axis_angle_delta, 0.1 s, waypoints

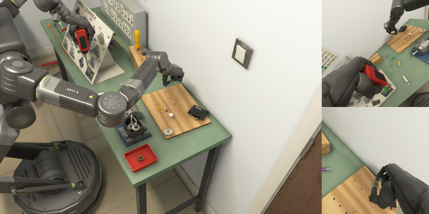R 619 -263 111, 1 0 -100, 98 19 1, 10, tips 17 29 107, 18 63 108, 6 45 63, -10 42 56, -22 42 51. L 321 0 284, 0 0 -100, -98 17 0, 36, tips 15 -19 124, 21 -70 125, 4 -70 125, -13 -68 121, -27 -67 109. Base. Camera 47 -1082 992, 37 58 -72, 86 -51 3

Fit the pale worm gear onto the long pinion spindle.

right position: -8.7 -5.2 0.1; rotation: 0.05 0.17 -0.98 3.8; gripper: 0.0; thumb: 0.0 0.5 -0.2; index: 0.1 -0.7 -0.2; middle: 0.0 -0.1 0.1; ring: 0.0 0.0 0.0; little: 0.1 -0.1 0.1
left position: 0.0 0.0 0.1; rotation: -0.71 -0.49 0.50 0.1; gripper: 2.1; thumb: 0.2 -3.9 -1.4; index: -0.1 2.2 -0.7; middle: 0.0 1.3 -0.5; ring: 0.1 0.6 -0.2; little: 0.0 0.0 0.0
base: 0.0 0.0 0.0
